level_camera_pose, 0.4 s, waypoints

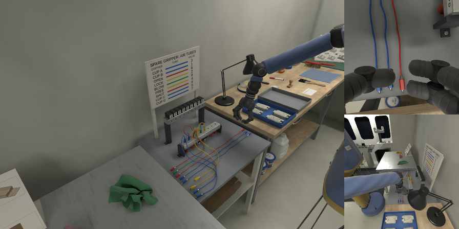R 418 821 1138, -24 97 -8, -49 -5 87, 15, tips 0 -20 158, 15 18 160, -15 17 160. Base. Camera 941, -4 54 84, 100 7 0
R604705534476597492451495587015t500500500i500500500m500500500 B500500500

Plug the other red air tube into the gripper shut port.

R611724541516597482439525575015i500501500
